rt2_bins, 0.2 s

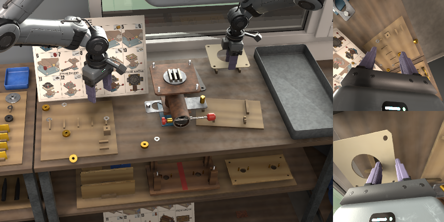R 354 -275 871, 0 0 -100, -100 5 0, 39. L 98 260 999, 0 0 -100, -69 72 0, 65. Base. Camera -1114 289 2075, 71 -15 -69, -17 -98 4

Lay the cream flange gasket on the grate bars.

0 126 132 150 128 128 135 176 128 128 128 128 128 128 79 128 128 128
